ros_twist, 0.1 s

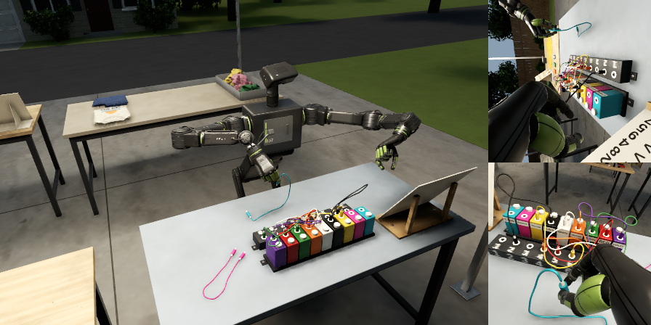R 430 -153 175, 2 46 -89, 100 -5 -1, 1, tips 16 35 124, 16 57 126, 6 45 63, -10 43 56, -22 42 51. L 608 258 240, 65 -29 -70, 40 91 0, 13, tips 15 -27 124, 16 -66 125, 7 -44 74, -10 -40 66, -21 -39 59. Base. Camera 1524 -659 935, -83 27 -49, 33 94 -4

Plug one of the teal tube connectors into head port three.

right_twist: {linear: {x: 0.053, y: 0.129, z: -0.052}, angular: {x: 0.26, y: 0.02, z: -0.67}}
right_gripper: {position: 0.000}
right_thumb: {thumb_x: 0.000, thumb_y: 0.009, thumb_z: -0.009}
right_index: {index_x: 0.008, index_y: -0.010, index_z: 0.000}
right_middle: {middle_x: 0.000, middle_y: 0.000, middle_z: 0.000}
right_ring: {ring_x: 0.000, ring_y: 0.000, ring_z: 0.000}
right_little: {little_x: 0.000, little_y: 0.000, little_z: 0.000}
left_twist: {linear: {x: 0.000, y: 0.000, z: 0.000}, angular: {x: 0.00, y: 0.00, z: 0.00}}
left_gripper: {position: 0.013}
left_thumb: {thumb_x: 0.000, thumb_y: 0.000, thumb_z: 0.000}
left_index: {index_x: 0.000, index_y: 0.000, index_z: 0.000}
left_middle: {middle_x: 0.000, middle_y: 0.000, middle_z: 0.000}
left_ring: {ring_x: 0.000, ring_y: 0.000, ring_z: 0.000}
left_little: {little_x: 0.000, little_y: 0.000, little_z: 0.000}
cmd_vel: {linear: {x: 0.000, y: 0.000}, angular: {z: 0.00}}
